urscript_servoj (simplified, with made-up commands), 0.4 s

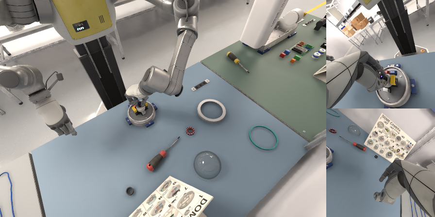R joints 90 84 -104 127 -131 50 -98, 516 -297 144, 0 0 -100, 100 0 0, 22, tips 14 24 134, 16 77 135, 7 47 80, -11 43 71. L joints 79 32 -92 71 -50 73 74, 536 -4 95, 0 -1 -100, 84 54 0, 12, tips 16 -35 134, 26 -64 135, 7 -62 135, -10 -44 63. Torso joints 783. Base. Camera 1004 -169 705, -50 31 -81, 58 81 -4
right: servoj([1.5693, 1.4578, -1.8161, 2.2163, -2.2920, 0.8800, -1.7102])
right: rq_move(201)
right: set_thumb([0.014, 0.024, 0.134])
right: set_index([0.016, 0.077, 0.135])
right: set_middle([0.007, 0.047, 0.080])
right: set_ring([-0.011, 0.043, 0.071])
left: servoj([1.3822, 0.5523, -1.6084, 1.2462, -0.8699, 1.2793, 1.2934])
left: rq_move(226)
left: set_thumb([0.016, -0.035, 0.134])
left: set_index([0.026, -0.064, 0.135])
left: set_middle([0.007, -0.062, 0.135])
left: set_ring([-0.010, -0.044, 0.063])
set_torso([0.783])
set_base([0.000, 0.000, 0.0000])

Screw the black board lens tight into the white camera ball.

right: servoj([1.5698, 1.4580, -1.8156, 2.2177, -2.2918, 0.8806, -1.7093])
right: rq_move(200)
left: servoj([1.4947, 0.3291, -1.6926, 1.0429, -1.0321, 1.7040, 0.5935])
left: rq_move(255)
left: set_thumb([0.016, -0.048, 0.130])
left: set_index([0.024, -0.057, 0.133])
left: set_middle([0.007, -0.058, 0.133])
left: set_ring([-0.011, -0.047, 0.060])
set_base([0.000, 0.000, 0.0001])
